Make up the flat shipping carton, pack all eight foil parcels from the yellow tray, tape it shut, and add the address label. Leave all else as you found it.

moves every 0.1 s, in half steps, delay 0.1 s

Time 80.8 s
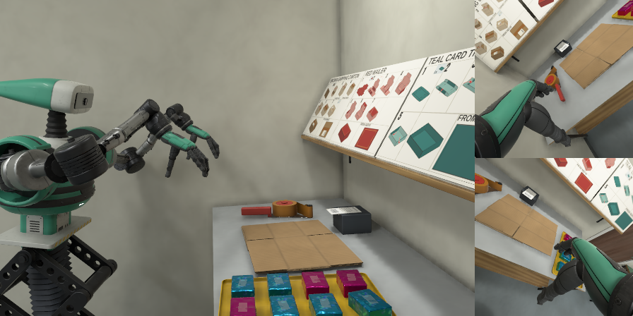C509 R457559552499600500600501494096t515488623i521606624m504606625r487607622l472604602e409534473 L459559659501600499400501506096t515512623i521394624m504394625r487393622l472396602e376564691

hold
R500494500 L498494501
R498482501e496482500 L498482501e496482501
R497466499e489464500 L497468499e494464500
R496452500499500498500e485452501 L497452499499500498500e491452499
R496448500e486448503 L496446500e494446500
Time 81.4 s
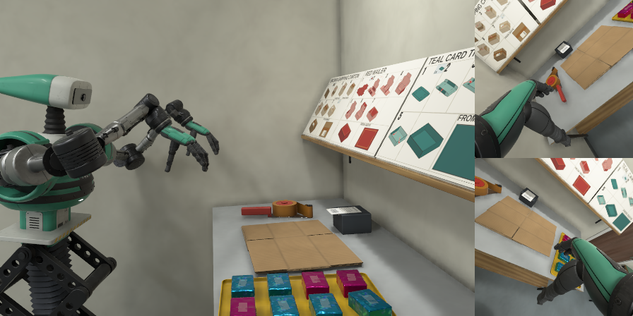C509 R457552552500600500600500494096t515488623i521606624m504606625r487607622l472604602e408527474 L459553659501600499400501506096t515512623i521394624m504394625r487393622l472396602e376557691

R498448501e488448502 L498446501e497446499
R500452500e488450502 L502454499e497450499
R502458499e490454502 L502458499e497454499
R502466499e492460501 L502464499e497462499
R500468500e492464501 L500466500e497466497
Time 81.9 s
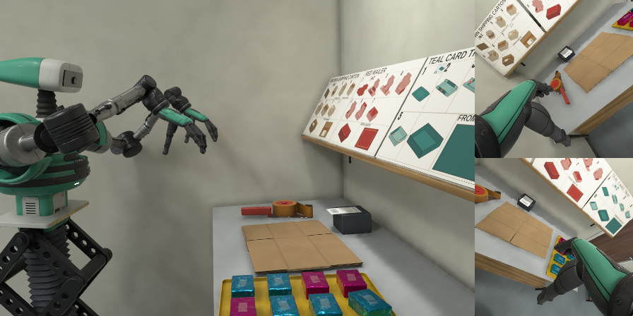C509 R457539552500600500600500494096t515488623i521606624m504606625r487607622l472604602e405514474 L459540659501600499400501506096t515512623i521394624m504394625r487393622l472396602e375544690

R500462500e492460501 L500464500e497460497
R500458500e492456501 L500460500e497456497
R500460500e492454501 L500458500e499456498
R500464500e494458500 L502464499e499460498
R502468499e494464500 L502470499e497464499
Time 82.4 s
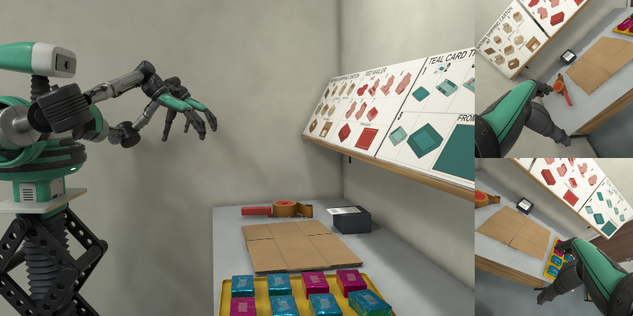C509 R457529552500600500600500494096t515488623i521606624m504606625r487607622l472604602e403502475 L459529659501600499400501506096t515512623i521394624m504394625r487393622l472396602e374533690

R502476499e496468500 L502476499e495466498
R502488499501500502500e497480499 L500488500501500502500e492476501
Le496488501
R500504500
hold
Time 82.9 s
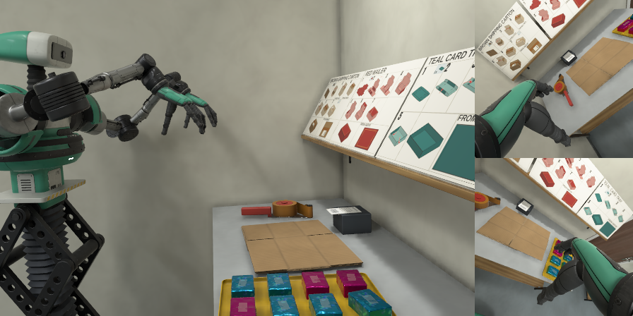C509 R457526552499600500600501494096t515488623i521606624m504606625r487607622l472604602e402498475 L459527659500600499400500506096t515512623i521394624m504394625r487393622l472396602e373528690

hold
hold
B502498501
B508495503
B516491505
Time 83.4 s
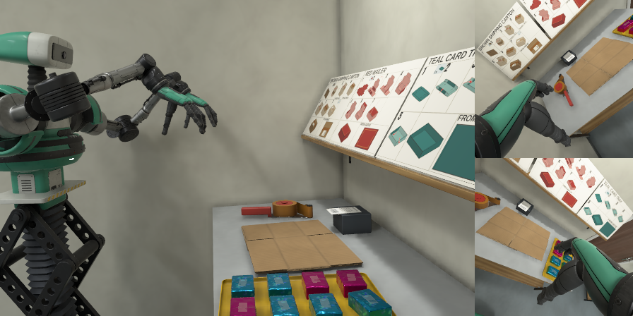C509 R458525552500600500600500495096t515488623i521606624m504606625r487607622l472604602e404498474 L459526659501600499400501506096t515512623i521394624m504394625r487393622l472396602e374528689

B523487507
B529483508
B533480510
B536478511
B538478512
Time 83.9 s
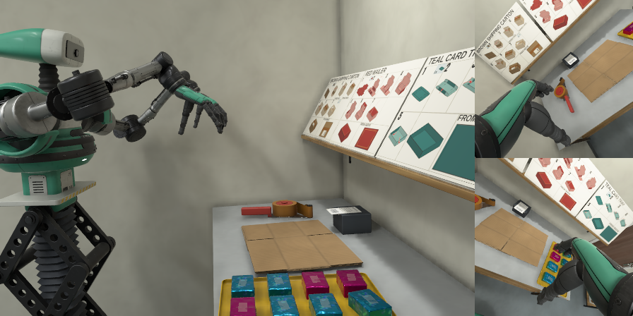C509 R475526545499600500600501498096t515488623i521606624m504606625r487607622l472604602e423498466 L473526652500600499400500502096t515512623i521394624m504394625r487393622l472396602e386528680

B538478512
B536479511
B533480510
B528483509
B522487507
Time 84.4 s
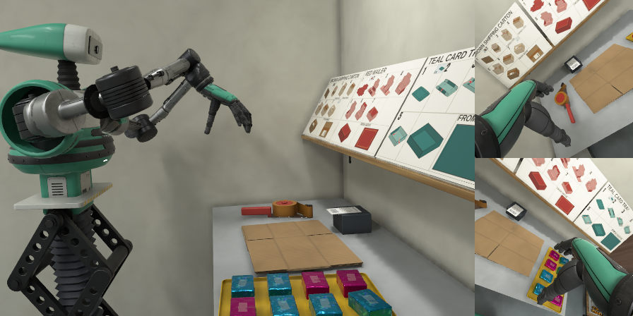C509 R493526539499600500600501502096t515488623i521606624m504606625r487607622l472604602e441498459 L487526646500600499400500499096t515512623i521394624m504394625r487393622l472396602e397528671

B515491504
B507495502
hold
hold
hold
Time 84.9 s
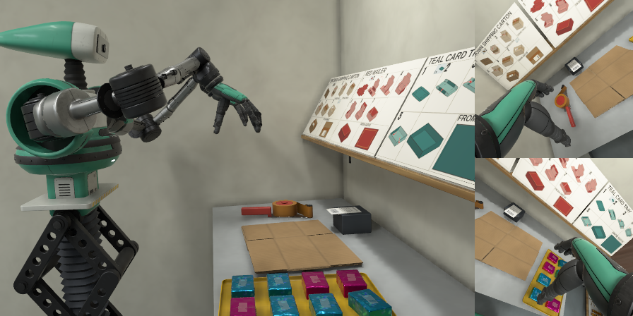C509 R497526537499600500600501503096t515488623i521606624m504606625r487607622l472604602e449498456 L490526644500600499400500498096t515512623i521394624m504394625r487393622l472396602e402528667

hold
hold
R510522505510512503500 L513526495488490502500
R516544513520526503500 L521554494474480503500
R520560520529534502500 L529572493465474504500
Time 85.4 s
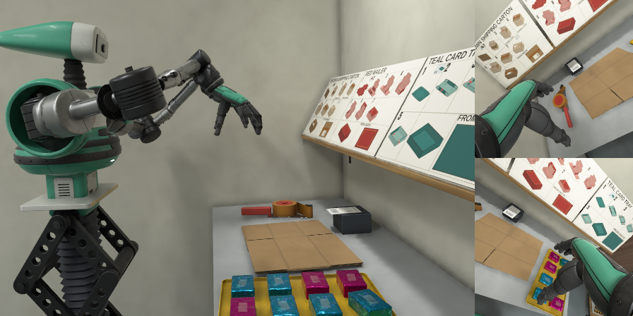C509 R499529538498600505600502496096t515488623i521606624m504606625r487607622l472604602e450499456 L492530643499600493400499493096t515512623i521394624m504394625r487393622l472396602e402529667

R525568521533536503500 L536580493463470503500
R525578514535536502500 L537584490461468504500
R524584506538534499500 L536586489459468505500
R518594496542528497500 L534586487461468504500
R515604484545524494500 L534586487461468504500
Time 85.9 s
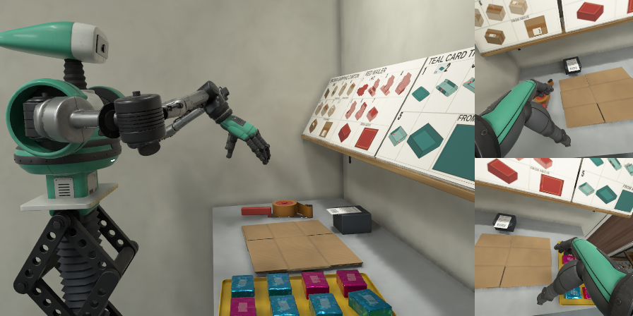C509 R506552543505591540593511465096t515488623i521606624m504606625r487607622l472604602e448516452 L503554639503589454407485465096t515512623i521394624m504394625r487393622l472396602e402545661

R518610474547522493500 L532586488461468504500
R527612471547522495500 L532586488461468504500
R539610468546524498500 L534586487461468504500
R550608468546526502500 L534588487461470504500
R554602473545524507500 L534588487461470504500
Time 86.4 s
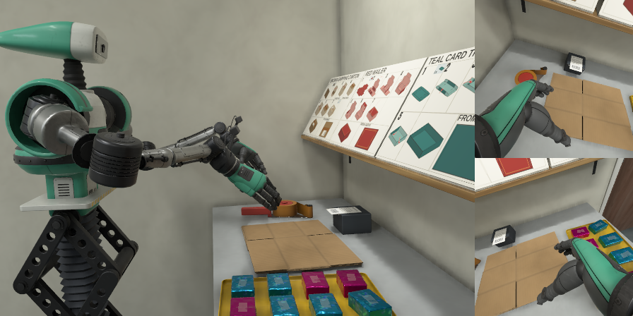C509 R515581537520566572584527452096t515488623i521606624m504606625r487607622l472604602e437535443 L513577634516566426421464450096t515512623i521394624m504394625r487393622l472396602e402558651

R554592480545520511500 L534588487461468504500
R554580484543518518500 L533586486462468506500
R550572486542516521500 L531584486462468506500
R543558490535514519500 L526570488467474504500
R534540494527510515500 L520552490477480502500
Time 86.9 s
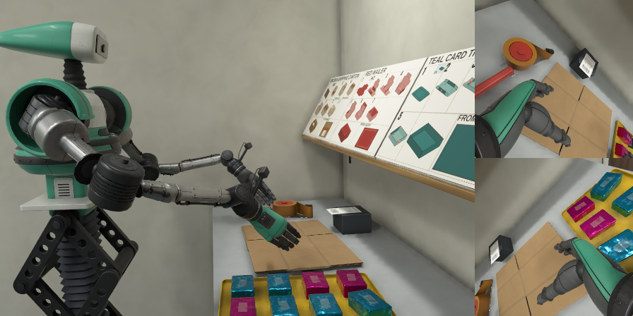C509 R528601534524540588571555456096t515488623i521606624m504606625r487607622l472604602e436544448 L521598631534540415437442447096t515512623i521394624m504394625r487393622l472396602e405566640

R520518497514506508500 L511528496487488500500
R507504497
R501498497500502500500
hold
hold
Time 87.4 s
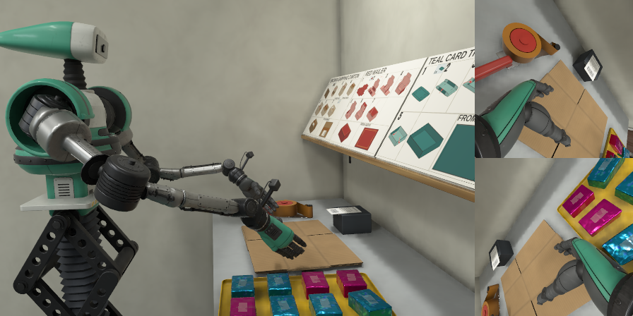C509 R531604533526533591566563458096t515488623i521606624m504606625r487607622l472604602e438545452 L524603630540533415441438448096t515512623i521394624m504394625r487393622l472396602e407569636

hold
Lt505497501i500497499m500499500
Lt534476502i501487494m500492499r500497499
Lt557446489i503478488m500478495r499488496l498496497
Lt552421469i505469477m500465486r497476488l494493495
Lt514413454i504475480m500469484r496473484l491487489
